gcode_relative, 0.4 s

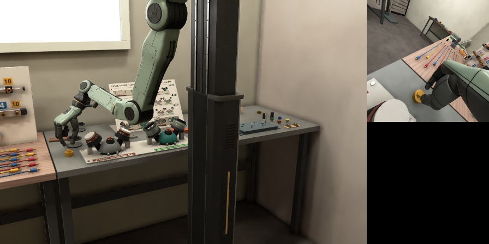R 396 -416 61, 0 1 -100, 99 17 0, 7, tips 20 38 149, 21 74 150, 8 52 89, -13 48 80. Base. Camera 576 1116 568, -43 -86 -27, -89 45 0

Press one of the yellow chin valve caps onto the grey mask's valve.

G91 G1 X0.2 Y-0.1 Z-8.2 A0.0 B0.0 C0.0 S6.9
